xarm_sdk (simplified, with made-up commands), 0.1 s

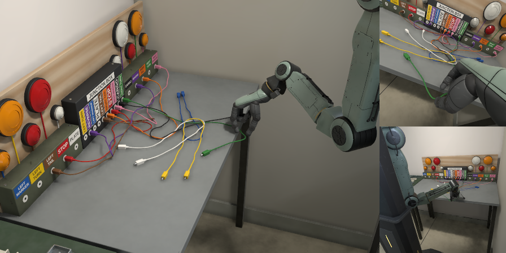R 439 -188 22, 2 24 -97, 100 -8 0, 12, tips 19 34 149, 21 78 150, 8 53 89, -13 49 80. Base. Camera 141 1116 880, 31 -79 -54, -93 -35 -1
arm.set_servo_cartesian([439.3, -187.9, 22.3, -180.0, -14.0, 85.4])
arm.set_gripper_position(91)
arm.move_thumb(19.3, 34.0, 148.6)
arm.move_index(20.5, 78.1, 150.1)
arm.move_middle(8.3, 52.6, 89.2)
arm.move_ring(-13.5, 48.7, 79.7)
base.move(0.0, 0.0, 0.0)

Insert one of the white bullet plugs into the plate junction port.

arm.set_servo_cartesian([439.3, -188.0, 24.9, -180.0, -14.0, 85.4])
arm.set_gripper_position(90)
arm.move_thumb(19.1, 33.3, 148.4)
arm.move_index(20.4, 77.6, 150.0)
arm.move_middle(8.2, 52.0, 89.0)
arm.move_ring(-13.4, 48.7, 79.8)
base.move(-0.1, 0.0, 0.0)
